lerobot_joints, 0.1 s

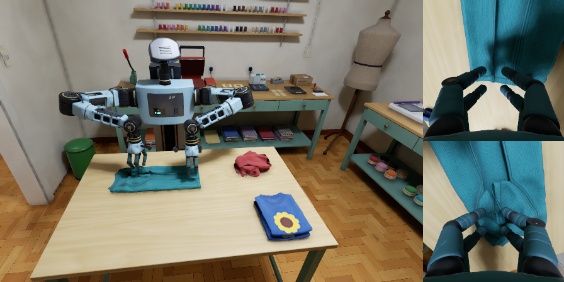R joints 108 50 -113 130 87 -75 101, 380 -147 65, 11 0 -99, 92 -38 10, 24, tips 18 -20 131, 19 20 132, -19 20 132, -19 -20 131. L joints 112 40 -119 122 80 -66 82, 441 121 60, 27 -1 -96, -96 1 -27, 24, tips 18 21 131, 19 -20 131, -19 -20 131, -19 20 131. Torso joints 619. Base. Camera 1333 63 788, -84 14 -53, 14 99 4
{"right_j1.pos": 107.6, "right_j2.pos": 49.9, "right_j3.pos": -112.5, "right_j4.pos": 129.9, "right_j5.pos": 86.5, "right_j6.pos": -74.8, "right_j7.pos": 101.2, "right_grip.pos": 22, "right_thumb_x.pos": 18.3, "right_thumb_y.pos": -20.1, "right_thumb_z.pos": 131.4, "right_index_x.pos": 18.6, "right_index_y.pos": 20.4, "right_index_z.pos": 131.6, "right_middle_x.pos": -18.6, "right_middle_y.pos": 20.0, "right_middle_z.pos": 131.6, "right_ring_x.pos": -18.6, "right_ring_y.pos": -19.9, "right_ring_z.pos": 131.1, "left_j1.pos": 111.7, "left_j2.pos": 40.0, "left_j3.pos": -118.9, "left_j4.pos": 122.0, "left_j5.pos": 80.0, "left_j6.pos": -66.1, "left_j7.pos": 82.4, "left_grip.pos": 21, "left_thumb_x.pos": 18.2, "left_thumb_y.pos": 20.5, "left_thumb_z.pos": 131.1, "left_index_x.pos": 18.6, "left_index_y.pos": -19.6, "left_index_z.pos": 131.2, "left_middle_x.pos": -18.6, "left_middle_y.pos": -19.9, "left_middle_z.pos": 130.7, "left_ring_x.pos": -18.6, "left_ring_y.pos": 20.1, "left_ring_z.pos": 130.8, "t1.pos": 618.7, "forward.pos": 0.0, "left.pos": 0.0, "turn_left.pos": 0.0}

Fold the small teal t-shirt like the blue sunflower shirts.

{"right_j1.pos": 108.8, "right_j2.pos": 48.8, "right_j3.pos": -110.2, "right_j4.pos": 127.9, "right_j5.pos": 93.3, "right_j6.pos": -77.1, "right_j7.pos": 93.1, "right_grip.pos": 22, "right_thumb_x.pos": 18.3, "right_thumb_y.pos": -19.4, "right_thumb_z.pos": 131.2, "right_index_x.pos": 18.6, "right_index_y.pos": 20.1, "right_index_z.pos": 131.7, "right_middle_x.pos": -18.6, "right_middle_y.pos": 19.8, "right_middle_z.pos": 131.3, "right_ring_x.pos": -18.6, "right_ring_y.pos": -19.8, "right_ring_z.pos": 131.2, "left_j1.pos": 112.0, "left_j2.pos": 39.1, "left_j3.pos": -115.8, "left_j4.pos": 115.9, "left_j5.pos": 93.0, "left_j6.pos": -70.3, "left_j7.pos": 73.1, "left_grip.pos": 21, "left_thumb_x.pos": 18.2, "left_thumb_y.pos": 20.6, "left_thumb_z.pos": 131.1, "left_index_x.pos": 18.6, "left_index_y.pos": -19.9, "left_index_z.pos": 131.4, "left_middle_x.pos": -18.6, "left_middle_y.pos": -20.0, "left_middle_z.pos": 130.7, "left_ring_x.pos": -18.6, "left_ring_y.pos": 20.2, "left_ring_z.pos": 130.7, "t1.pos": 618.5, "forward.pos": -0.1, "left.pos": 0.1, "turn_left.pos": 0.0}
